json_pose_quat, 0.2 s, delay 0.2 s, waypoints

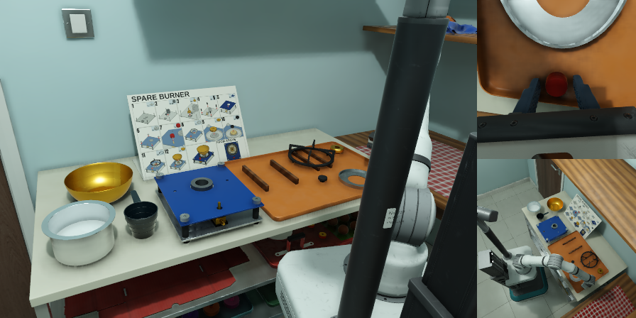R 581 -316 20, -1 0 -100, 86 51 -1, 48. Base. Camera -451 436 585, 89 -18 -42, -19 -98 3
{"arm": {"position": [0.581, -0.316, 0.020], "rotation": [0.005, -0.493, -0.870, 0.000], "gripper": 0.048}, "base": [0.000, 0.000, 0.000]}

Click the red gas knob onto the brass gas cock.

{"arm": {"rotation": [0.003, -0.496, -0.868, 0.000], "gripper": 0.010}, "base": [0.000, 0.000, 0.001]}
